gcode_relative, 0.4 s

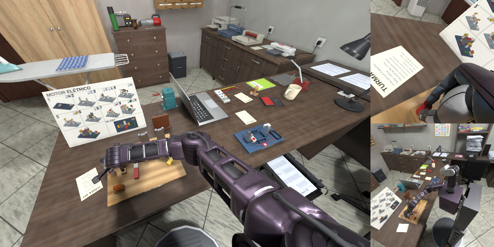R 445 245 57, -10 12 -99, 77 64 1, 2, tips 13 29 105, 13 51 105, 5 37 62, -8 34 55, -18 33 50. Base. Head -13 46. Camera 130 -18 614, 68 -15 -72, -22 -98 0

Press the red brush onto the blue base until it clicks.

G91 G1 X-0.4 Y-1.0 Z21.5 A0.0 B0.0 C0.0 S0.1
M100 (thumb) 0.0 4.5 -2.0
M100 (index) 1.2 -4.1 -1.7
M100 (middle) 0.0 0.2 -3.4
M100 (ring) 0.0 0.0 -1.3
M100 (little) 0.5 0.0 -1.3
